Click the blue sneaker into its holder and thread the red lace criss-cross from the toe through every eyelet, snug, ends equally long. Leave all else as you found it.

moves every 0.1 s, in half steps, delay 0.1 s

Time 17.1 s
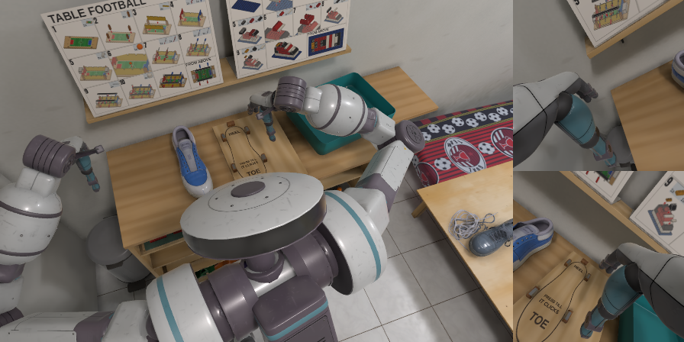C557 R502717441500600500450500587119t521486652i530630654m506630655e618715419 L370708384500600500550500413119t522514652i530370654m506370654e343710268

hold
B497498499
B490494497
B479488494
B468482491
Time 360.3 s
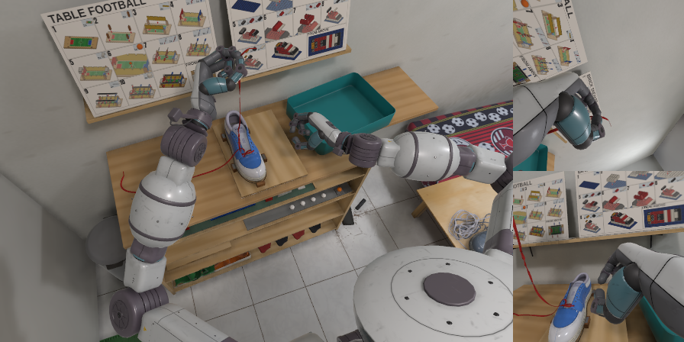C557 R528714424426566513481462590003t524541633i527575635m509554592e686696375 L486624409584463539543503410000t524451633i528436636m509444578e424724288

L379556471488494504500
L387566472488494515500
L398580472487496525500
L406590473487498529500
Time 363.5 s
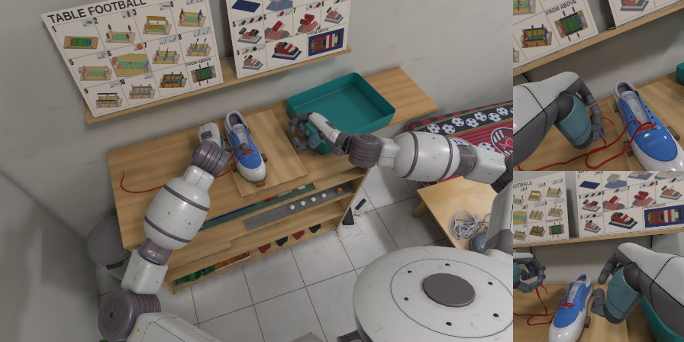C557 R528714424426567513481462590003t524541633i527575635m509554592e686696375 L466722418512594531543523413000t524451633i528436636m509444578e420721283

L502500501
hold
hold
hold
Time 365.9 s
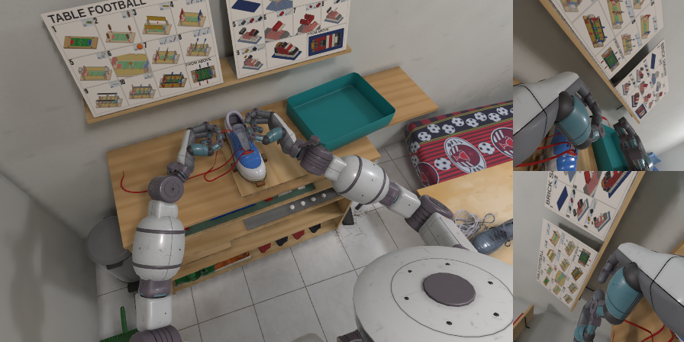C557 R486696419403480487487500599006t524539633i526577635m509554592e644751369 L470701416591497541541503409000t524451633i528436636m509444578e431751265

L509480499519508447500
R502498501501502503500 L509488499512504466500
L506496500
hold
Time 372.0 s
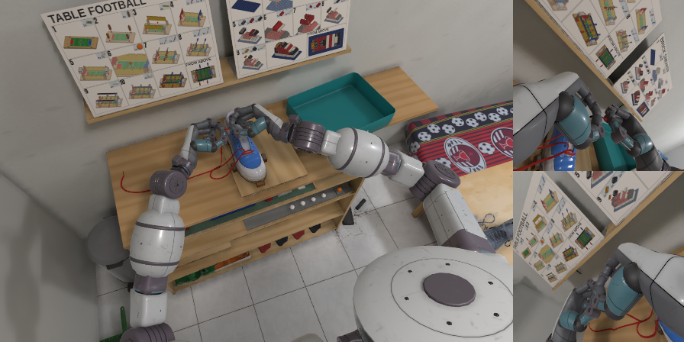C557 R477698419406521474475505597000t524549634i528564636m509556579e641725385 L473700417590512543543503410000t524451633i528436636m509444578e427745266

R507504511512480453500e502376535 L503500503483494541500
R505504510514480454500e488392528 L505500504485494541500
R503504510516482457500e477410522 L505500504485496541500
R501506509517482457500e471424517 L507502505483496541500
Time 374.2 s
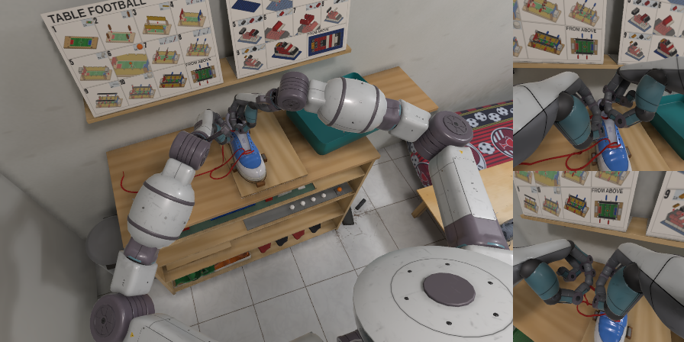C557 R481704423457585469449506586000t524549634i528564636m509556579e629680397 L475704419551578536546511412000t524451633i528436636m509444578e417717281

hold
hold
L498500499
hold
hold
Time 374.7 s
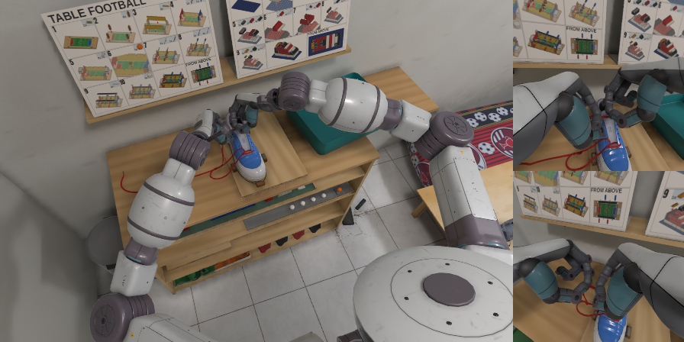C557 R481704423457585469449506586000t524549634i528564636m509556579e630680397 L475704419551578536546511412000t524451633i528436636m509444578e417717281

hold
hold
hold
Rt501508495i501493495m500499502
Rt500501498i500501498m500499507
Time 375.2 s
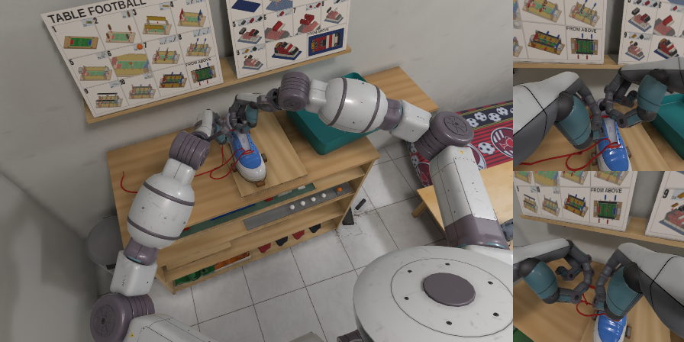C557 R481704423457585469449506586000t524549634i528564636m509556579e630680397 L475704419551578536546511412000t524451633i528436636m509444578e417717281

Rt500495499i499508499m500497510
Rt500493500i499509500m499500508
Rt501493501i499509501m499500508
Ri499504501
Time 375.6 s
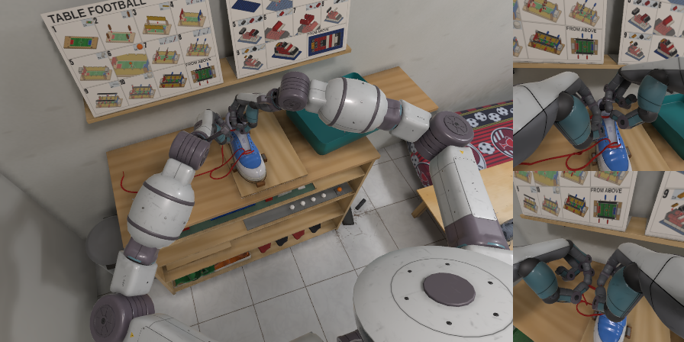C557 R481704423457585469449506586000t524545633i527571635m509554588e630680397 L475704419551578536546511412000t524451633i528436636m509444578e417717281

Rt500499500i500501500m500500503
Rm500500501
R509490505
R521478514
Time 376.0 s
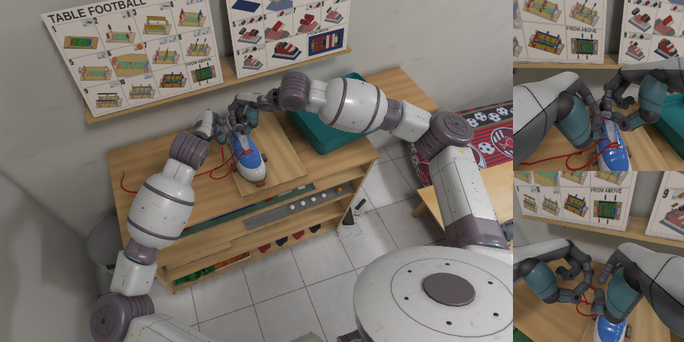C557 R481704423457585469449506586002t524542633i527575635m508554592e630680397 L475704419551578536546511412000t524451633i528436636m509444578e417717281

R534472518
R543478522e536488496
R549484524
R553486525
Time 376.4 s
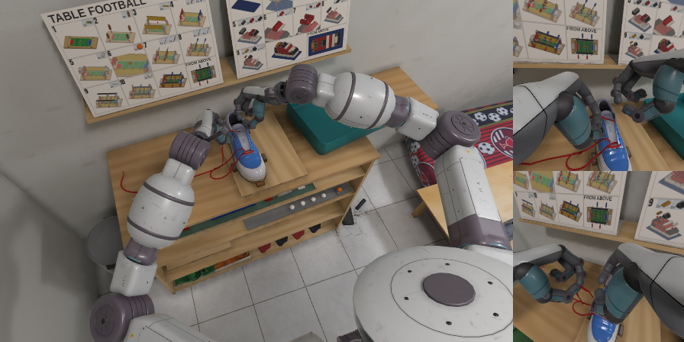C557 R487700427457585469449506586002t524542633i527575635m508554593e634678396 L475704419551578536546511412000t524451633i528436636m509444578e417717281

R537490515
R516496508
hold
R498500499
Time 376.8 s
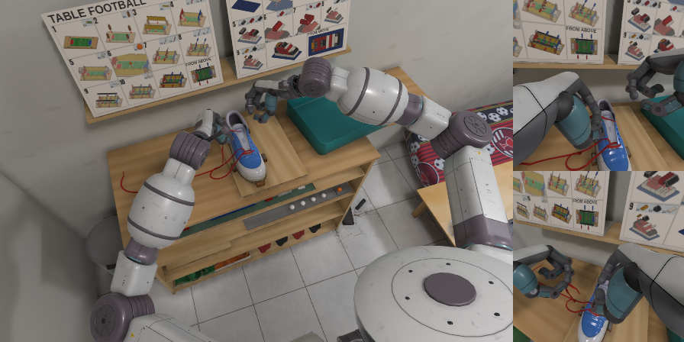C557 R495698430457585469449505586002t524542633i527575635m508554593e640678395 L475704419551578536546511412000t524451633i528436636m509444578e417717281

hold
hold
hold
hold
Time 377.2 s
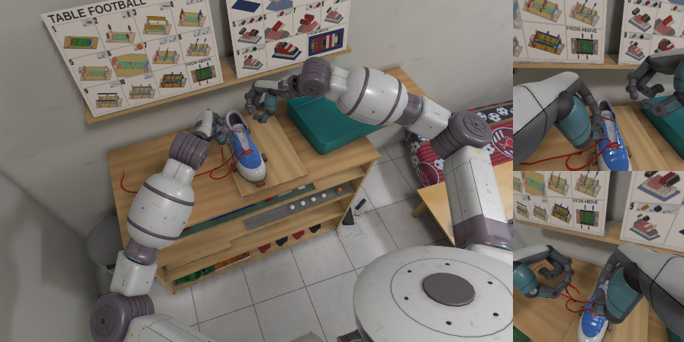C557 R495698430457585469449506586002t524542633i527575635m508554593e640678395 L475704419551578536546511412000t524451633i528436636m509444578e417717281

Rt506503502i499505503m500500502
Rt532517502i497529511m499505525
Rt553537492i500568506m497539556
Rt552555475i507582490m496603550
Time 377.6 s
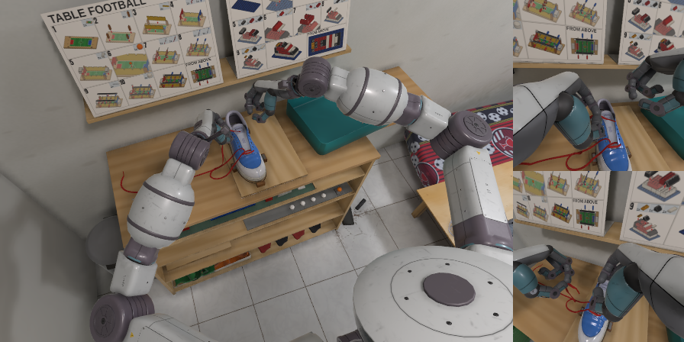C557 R495698430457585469449506586002t534546636i525583640m508554599e640678395 L475704419551578536546511412000t524451633i528436636m509444578e417717281

Rt527563461i509570474m499623511
Rt495555461i511537477m501590482
Rt490531476i507510491
Rt494510491i502493506m501510491
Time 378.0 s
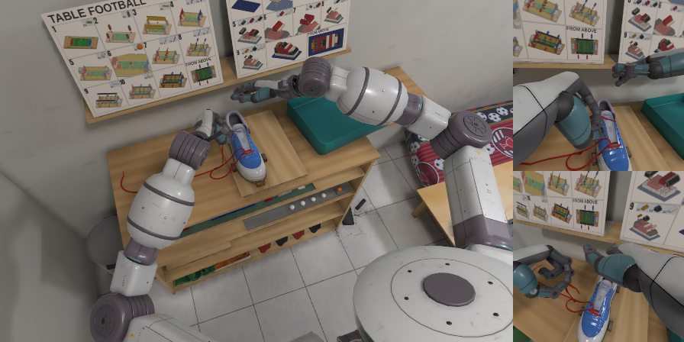C557 R495698430457585469449506586039t586614600i533673625m505675639e640678395 L475704419551578536546511412000t524451633i528436636m509444578e417717281

Rt499490507i492466526m499473516
Rt492471516i488426534m499414518
Rt477455516i492404523m501380479
Rt462446503i497425507m503405444
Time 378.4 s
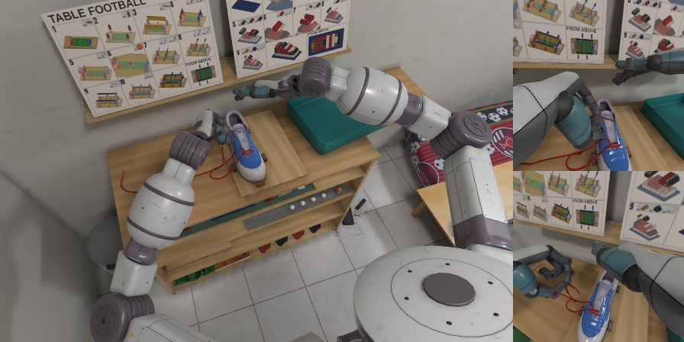C557 R495698430457585469449506586009t575615601i528641648m505649651e640678395 L475704419551578536546511412000t524451633i528436636m509444578e417717281

Rt465457494i500461497m503457445
Rt477473493
Rt489492495m501499493
Rt497498498m500500497
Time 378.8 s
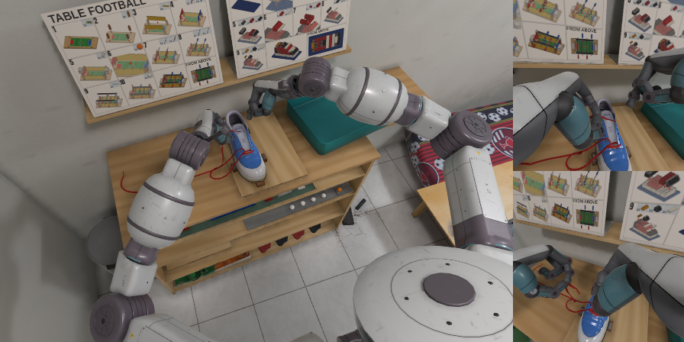C557 R495698430457585469449506586000t536558604i524569656m509555596e640678395 L475704419551578536546511412000t524451633i528436636m509444578e417717281

R505504498508502501500t498498498i500496499 L493512495499492508500
R511510493521506506500 L480528491495478520500
R517514487531510509500i501496499 L472540488492468527500
R518516485535510510500t499499499i501495499e546510489 L473542486493466531500
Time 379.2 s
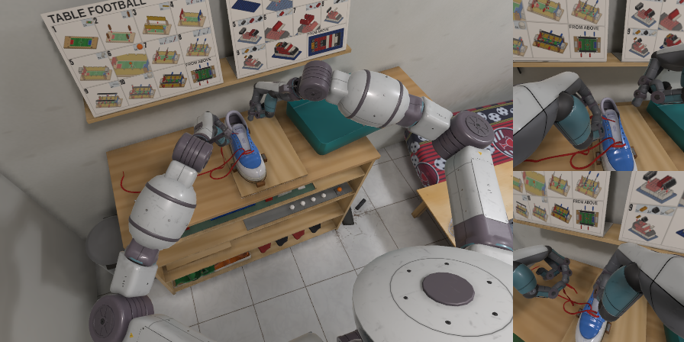C557 R496699430456586476450499587000t531555600i525565655m509555593e643679395 L472707418544581538551512415000t524451633i528436636m509444578e417717280

R515520486535510508500t499500500 L472544488492466533500
R509526486533508508500 L470546489492466533500
R492542487533506508500 L470548489491466531500
R475556487535502504500 L470548489491466531500
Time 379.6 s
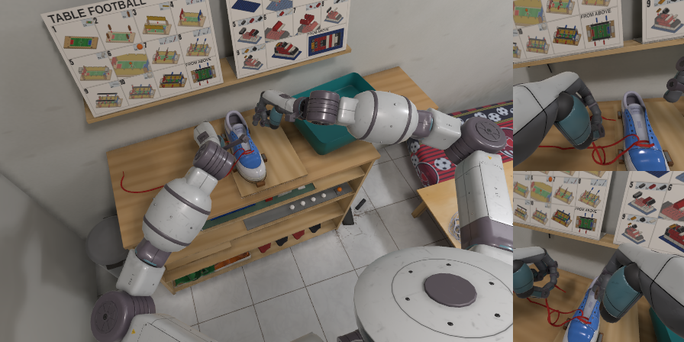C557 R499702428449586501457474587000t530555600i526560654m509555593e651682393 L465716416515590541566522428000t524451633i528436636m509444578e418717282

R460570486536498500500e471556503 L479534494493474525500e510498525
R452578487536496500500e463562502 L490516499
R448582486536496500500e458572500 L496504499
R450582484536498500500e455582495
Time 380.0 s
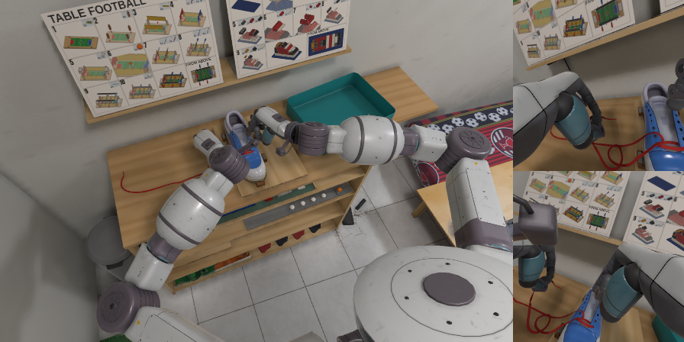C557 R492716426448583522457453577000t530555600i526560654m509555593e647694393 L460723414494592538574530440000t524451633i528436636m509444578e420717286

R461576490530498500500e462570493
R477560500521500501500e477552492
R494544511513500500500
R504536512
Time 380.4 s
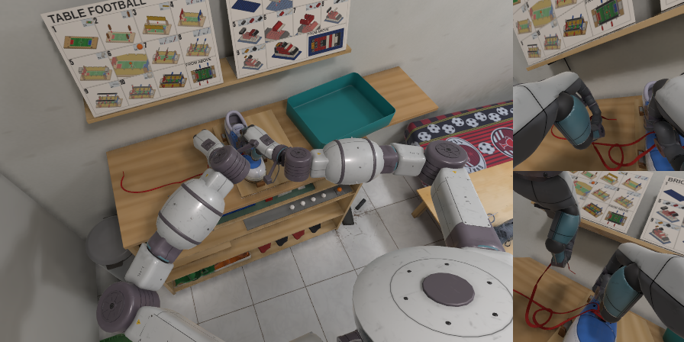C557 R484731425448577538456438565000t530555600i526560654m509555593e640708392 L459723414494592538574530440000t524451633i528436636m509444578e420717286

R507524511
hold
hold
hold
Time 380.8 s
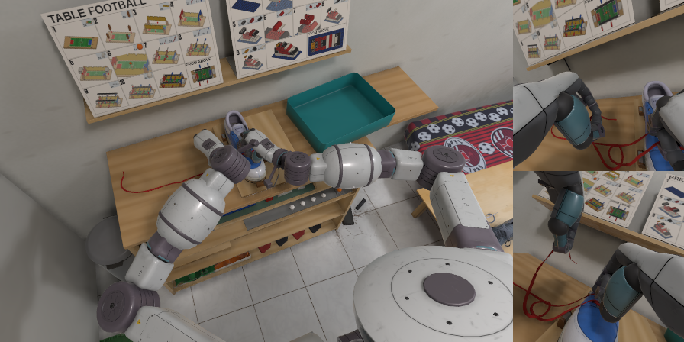C557 R484736427448576540456436563000t530555600i526560654m509555593e640711391 L460723414494592538574530439000t524451633i528436636m509444578e420717286

R500502500
R501504503
R502506507
R501508509
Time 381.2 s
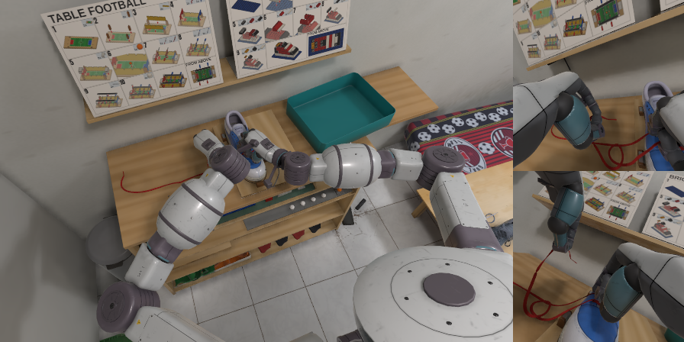C557 R484736427448576540456436563000t530555600i526560654m509555593e640711391 L460723414494592538574530439000t524451633i528436636m509444578e420717286

R500508506
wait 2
R501502503
hold
R503504497
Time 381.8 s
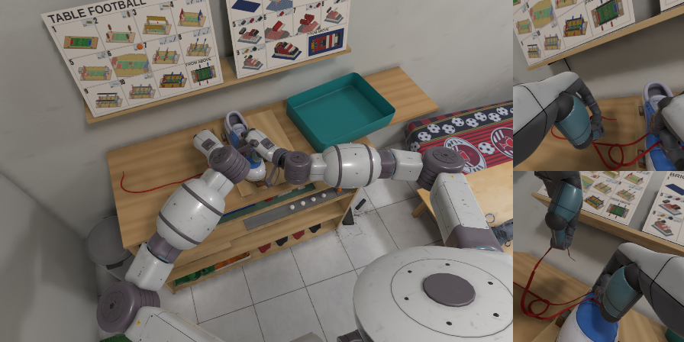C557 R485737429448576539456436563000t530555600i526560654m509555593e640712390 L460723414494592538574530439000t524451633i528436636m509444578e420717286

R503506492
R504508489
R504508489i499499500
R506506489e504498499
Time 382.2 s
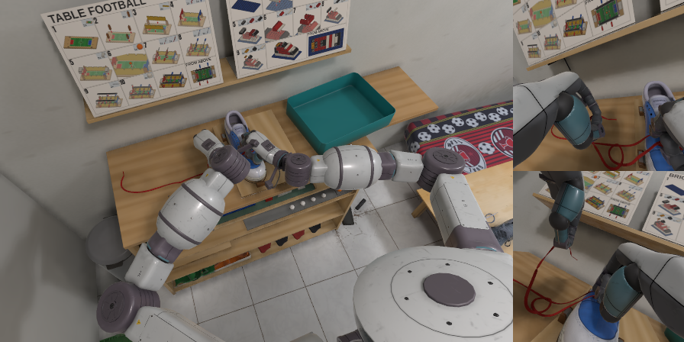C557 R485738427448576539456436563000t530555600i526562654m509555593e641713390 L460723414494592538574530439000t524451633i528436636m509444578e420717286

R505504491i500497499
R504496495i500496498
R502488501
R507480517i500497499
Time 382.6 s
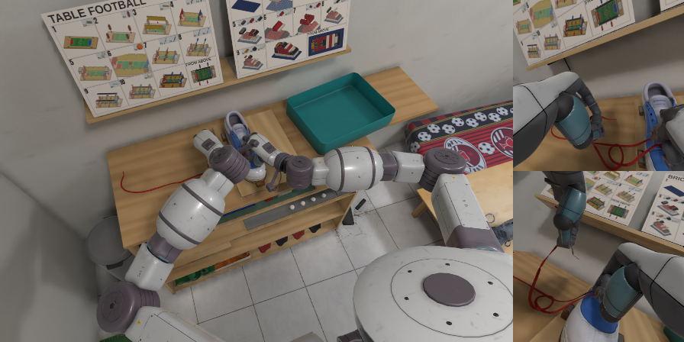C557 R486738425448576540456436563000t530554600i526559653m509555593e642713390 L460723414494592538574530439000t524451633i528436636m509444578e420717286

R512480532i500501500
R516482540
R514484537i500501500e514478503
R510488525i500501500
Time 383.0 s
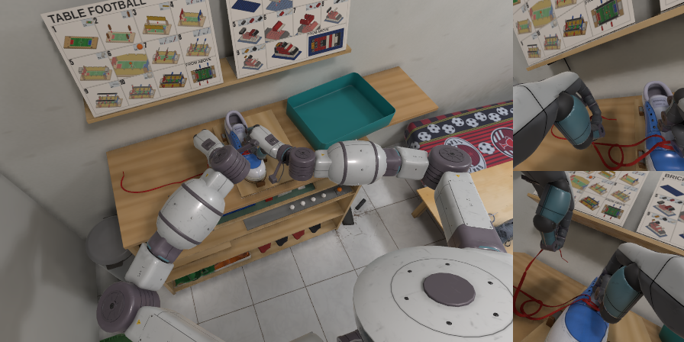C557 R489734432448576540456436563000t530554600i526559653m509555593e644710390 L460723414494592538574530439000t524451633i528436636m509444578e420717286

hold
R500502500
hold
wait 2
R498514506
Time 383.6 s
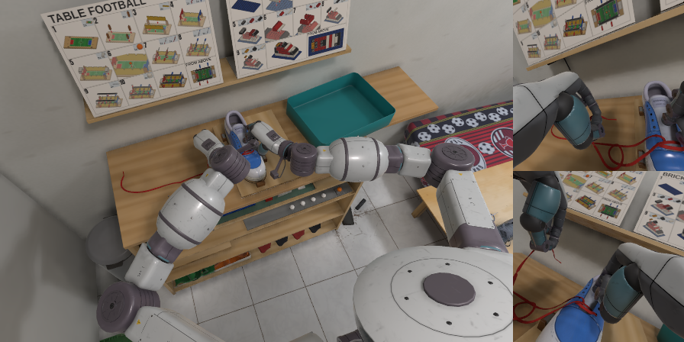C557 R489733434448576540456436563000t530554600i526559653m509555593e645708390 L460723414494592538574530439000t524451633i528436636m509444578e420717286

R496526511
R496528511
R497520508
R498518506
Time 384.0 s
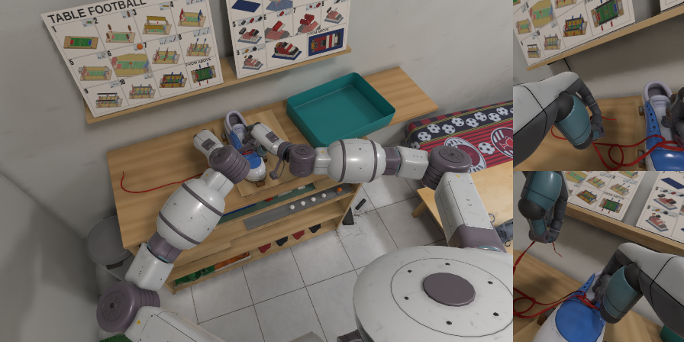C557 R489738436448576539456437563000t530554600i526559653m509555593e644710390 L460723414494592538574530439000t524451633i528436636m509444578e420717286

R498520506
R498520506e496506499
R496518505
hold
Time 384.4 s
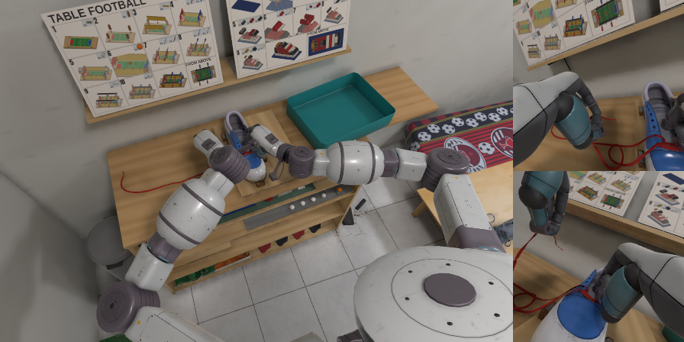C557 R489741436448576539456436563000t530554600i526559653m509555593e644712389 L460723414494592538574530439000t524451633i528436636m509444578e420717286

Ri500502501
Rt500501500
R498514506i500501500
Ri500499500
hold
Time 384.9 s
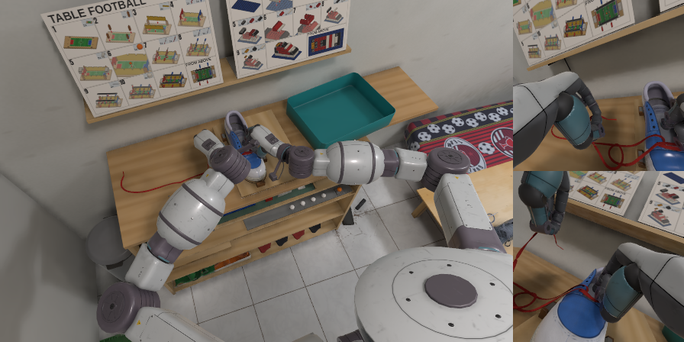C557 R489741436448576539455437563000t530555600i526561654m509555593e644712390 L460723414494592538574530440000t524451633i528436636m509444578e420717286

R497506503
R499490497
R501474492i500499500
R503462486e507478505
R500468481
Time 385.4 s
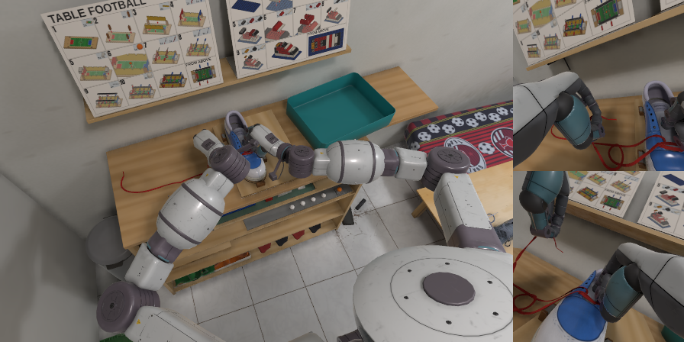C557 R489739436448576539455437563000t530555600i526560654m509555593e644711390 L459724414494592538574530439000t524451633i528436636m509444578e420717286

R489484473
R479504469
R479512471
R485512478
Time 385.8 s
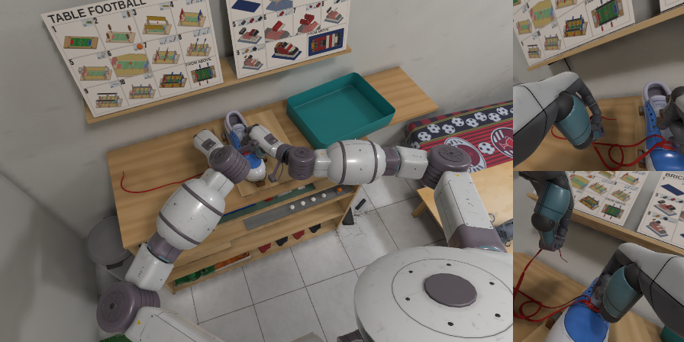C557 R487735430448576539456436563000t530555600i526560654m509555593e643710390 L460723414494592538574530440000t524451633i528436636m509444578e420717286

R493512489
R499512497
hold
hold
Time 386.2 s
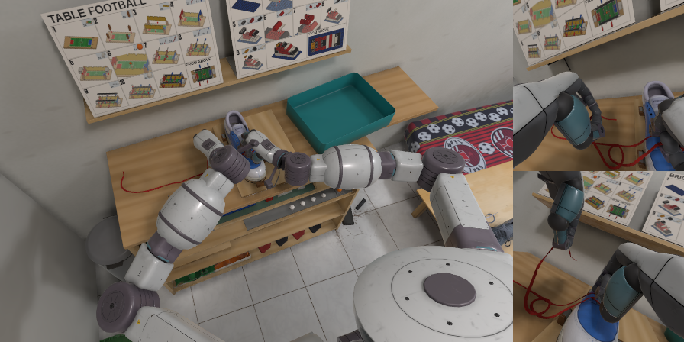C557 R485738427448576540456436563000t530555600i526560654m509555593e641713390 L460723414494592538574530439000t524451633i528436636m509444578e420717286

hold
hold
hold
R497504497e497494503
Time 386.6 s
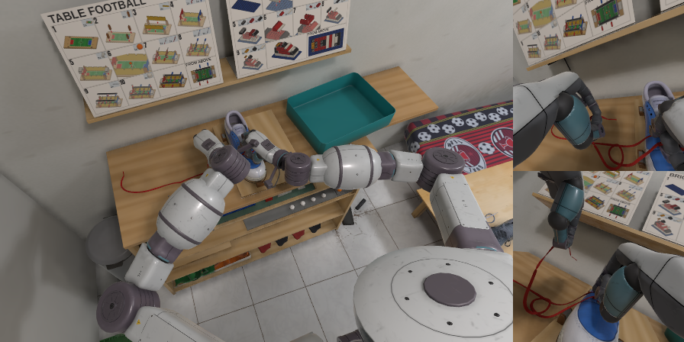C557 R485738428448576540456436563000t530555600i526560654m509555593e641713390 L460723414494592538574530439000t524451633i528436636m509444578e420717286

R495508490
R496510488
R496510488
R497508490i500499499
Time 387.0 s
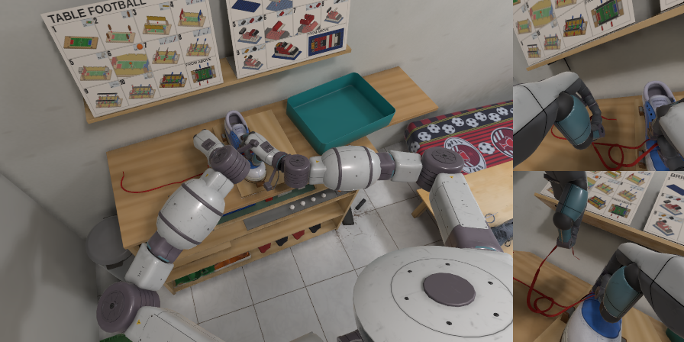C557 R484739426448576540456436563000t530555600i526560654m509555593e640713390 L460723414494592538574530439000t524451633i528436636m509444578e420717286

R499508491
R500506494
R500506494i499500500
hold
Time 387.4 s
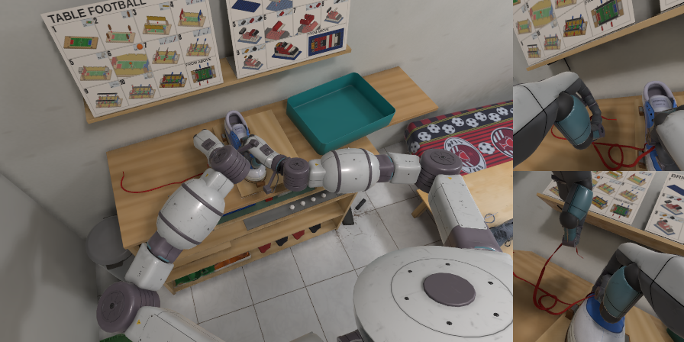C557 R484740424448576540456436563000t530554600i526560654m509555593e640714390 L460723414494592538574530439000t524451633i528436636m509444578e420717286

R499504497i500499500
Ri500498499
Ri500497499
hold
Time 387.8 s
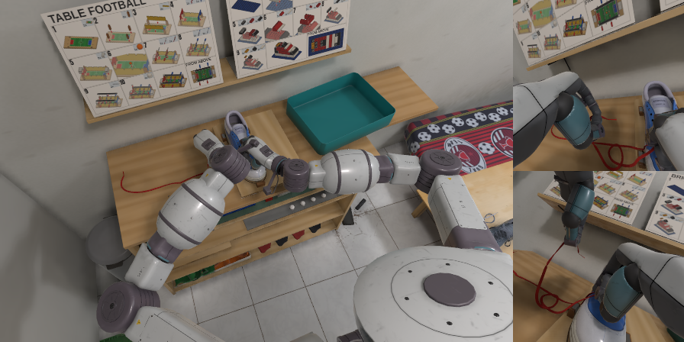C557 R484741423448576540456436563000t530555600i526561654m509555593e640715390 L460723414494592538574530439000t524451633i528436636m509444578e420717286

R500500500
R498492499
R496484499i500497499
R505480510
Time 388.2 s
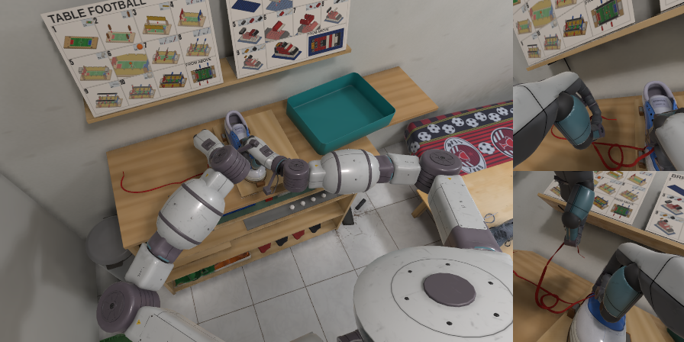C557 R484740423448576540456436563000t530555600i526560654m509555593e640715390 L460723414494592538574530439000t524451633i528436636m509444578e420717286

R514480526i500499500
R521482535e520476503
R519482535
R519484535
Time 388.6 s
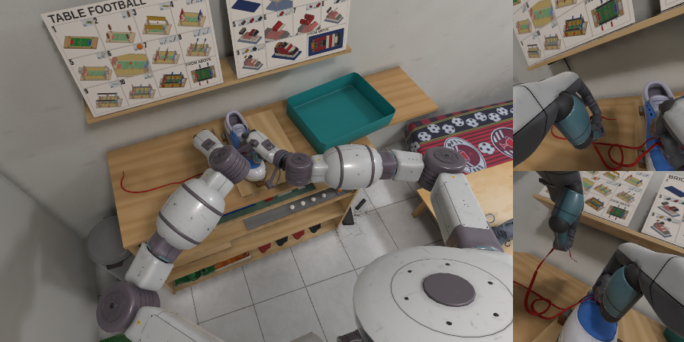C557 R486736428448576540456436563000t530555600i526560654m509555593e642711390 L460723414494592538574530439000t524451633i528436636m509444578e420717286

R518486532
R512490521
hold
hold
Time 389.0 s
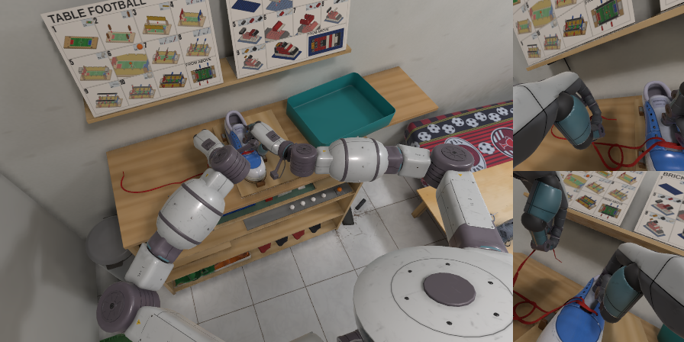C557 R489733434448576539456436563000t530555600i526560654m509555593e645708390 L460723414494592538574530439000t524451633i528436636m509444578e420717286

R500500500
hold
L504500501499498502500
L523506508495494507500
R500502500 L545514518490490511500
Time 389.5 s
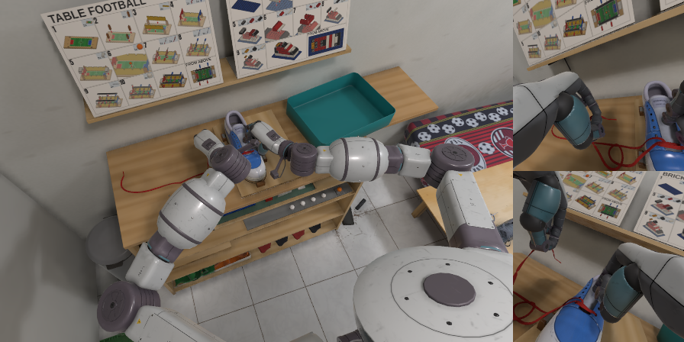C557 R489733434448576540456436563000t530555600i526560654m509555593e645708390 L460723414492592537574530440000t524451633i528436636m509444578e420717287

R498510506 L560520524486488514500
R499520510 L561520524488486517500e551496582
R497522509 L560518522488486517500e552492580
R495518507 L555516520488488515500e553492572
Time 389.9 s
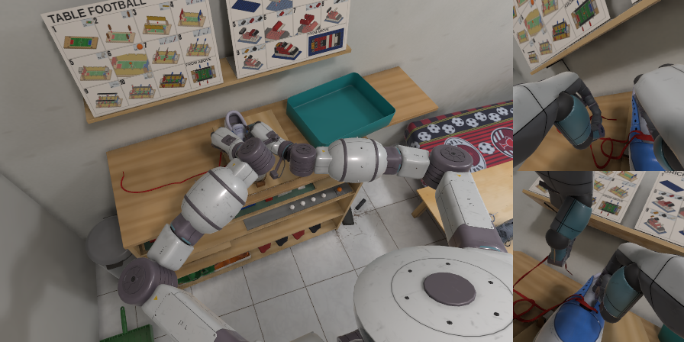C557 R489736435448576540456437563000t530555600i526560654m509555593e645710390 L471727418480594528576533444000t524451633i528436636m509444578e429718301

R496516505 L534510512493492508500
R499516504 L513504505497496503500
R497518503
R497512503e497502501
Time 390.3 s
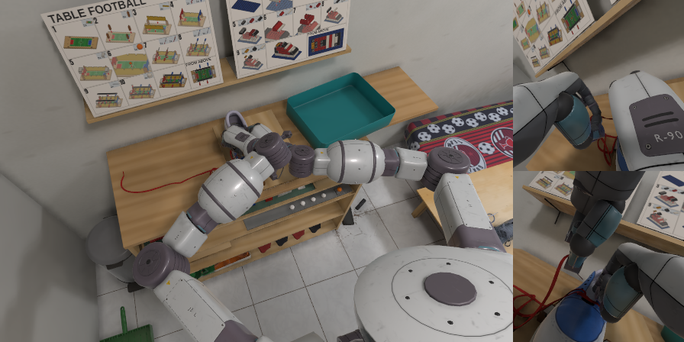C557 R489740436448576539456436563000t530555600i526560654m509555593e644712390 L477729420474594523577534446000t524451633i528436636m509444578e436717311

R499508504
L500500500
hold
hold
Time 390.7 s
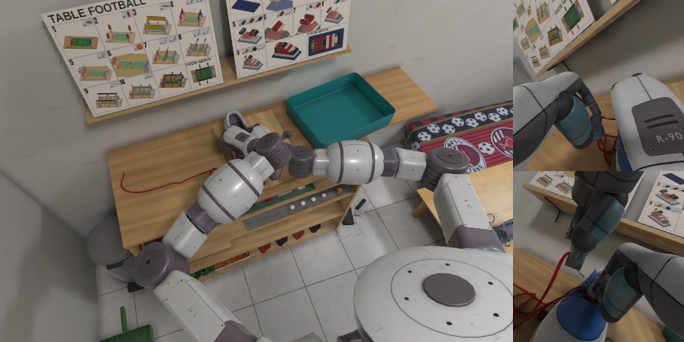C557 R488741437448576539456436563000t530555600i526560654m509555593e644712390 L477729420474594523577534446000t524451633i528436636m509444578e436717311

hold
hold
hold
hold
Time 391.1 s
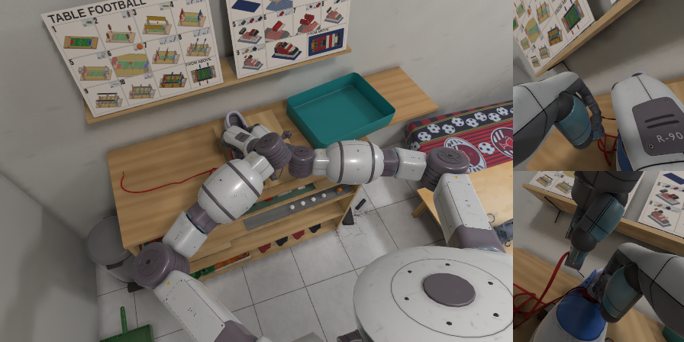C557 R488741437448576539456437563000t530555600i526560654m509555593e644712390 L477729420474594523577534446000t524451633i528436636m509444578e436717311

hold
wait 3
L497504501502512501500
L494508504504524501500
L490510503506528500500
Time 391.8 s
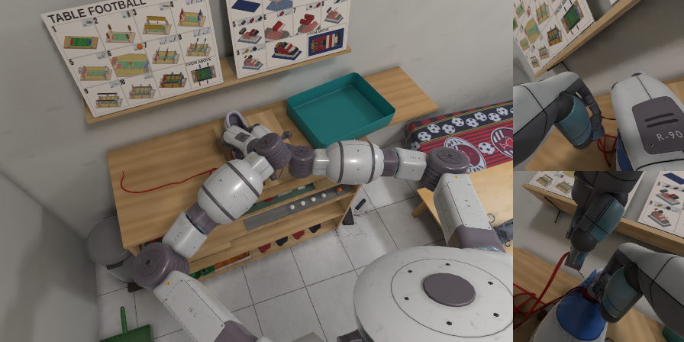C557 R488741437448576539456437563000t530555600i526560654m509555593e644712390 L477729420474594524575535444000t524451633i528436636m509444578e435717310

L490510503508528501500e464500451
L492510504508530501500
L492508504508530501500
L492510504506530500500
